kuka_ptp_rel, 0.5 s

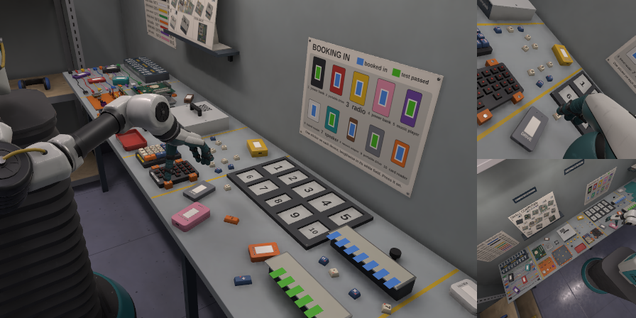R joints -14 58 127 47 -60 15, 398 -340 118, 0 0 -100, 95 31 0, 96, tips 15 -12 123, 21 106 124, 4 106 125, -13 107 122, -28 104 102. Torso joints 376. Base. Camera 26 -1139 634, 49 72 -49, 83 -56 1

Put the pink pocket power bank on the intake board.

PTP_REL {A1 0.23, A2 -0.38, A3 0.11, A4 -0.16, A5 -0.47, A6 -0.12}
SET_base({forward -8.6, left -34.4, turn_left -1.80})
